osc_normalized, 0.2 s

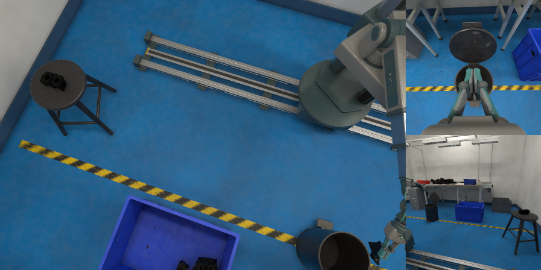R 573 638 640, 64 48 -60, 60 -80 0, 2. Base. Camera 1043 114 1807, -14 -22 -97, -82 57 -1

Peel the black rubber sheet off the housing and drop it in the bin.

[0.000, 0.000, 0.000, 0.000, 0.000, 0.000, 1.00, 0.002, -0.004, -0.001]
